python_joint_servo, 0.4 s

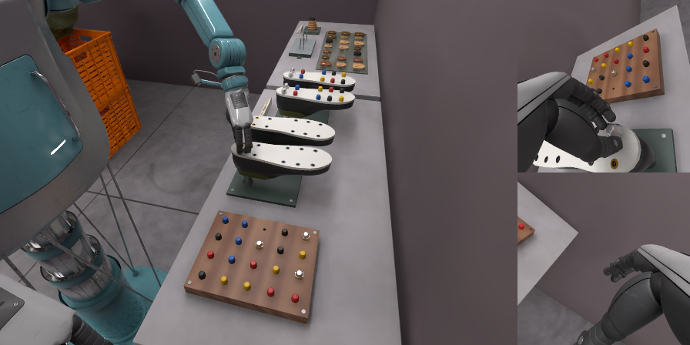R joints 30 35 -29 137 24 -107 46, 407 -196 240, 0 0 -100, 100 0 0, 96, tips 15 -12 123, 21 106 124, 4 106 125. L joints 82 82 -112 115 88 -25 -23, 371 326 126, 0 1 -100, -66 75 1, 19, tips 15 -30 124, 24 -64 125, 7 -64 125. Torso joints 401. Base. Camera 627 -218 586, -26 68 -68, 94 34 -1
right.servo_j([0.516, 0.607, -0.509, 2.390, 0.426, -1.863, 0.805])
right.gripper.move(0.096)
right.move_thumb(0.015, -0.012, 0.123)
right.move_index(0.021, 0.106, 0.124)
right.move_middle(0.004, 0.106, 0.125)
left.servo_j([1.424, 1.431, -1.947, 1.999, 1.537, -0.443, -0.396])
left.gripper.move(0.019)
left.move_thumb(0.015, -0.030, 0.124)
left.move_index(0.024, -0.064, 0.125)
left.move_middle(0.007, -0.064, 0.125)
torso.move(0.401)
base.move(0.000, 0.000, 0.000)

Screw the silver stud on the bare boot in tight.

left.servo_j([1.302, 1.457, -1.873, 2.162, 0.664, -0.533, 0.758])
left.gripper.move(0.020)
left.move_thumb(0.015, -0.030, 0.125)
left.move_index(0.024, -0.063, 0.125)
